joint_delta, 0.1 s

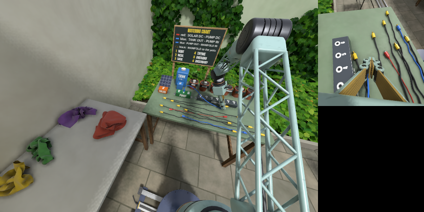R joints -2 60 80 -33 57 -45, 895 -129 41, -17 -46 -87, -93 36 -1, 0. Torso joints 152. Base. Camera 56 235 782, 65 22 -73, 31 -95 0

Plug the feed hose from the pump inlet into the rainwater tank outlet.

R501504495502506497500 B500500500
